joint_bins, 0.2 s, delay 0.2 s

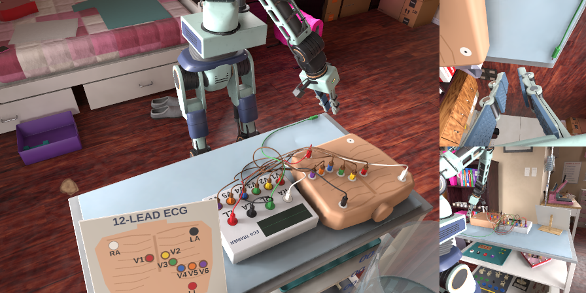R joints 28 49 44 113 -5 24 76, 483 190 159, 3 49 -87, -93 -30 -20, 21. Torso joints 422. Base. Camera 1157 -542 860, -65 31 -69, 43 90 0

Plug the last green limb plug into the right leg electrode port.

156 149 135 143 130 121 120 39 128 128 128 128
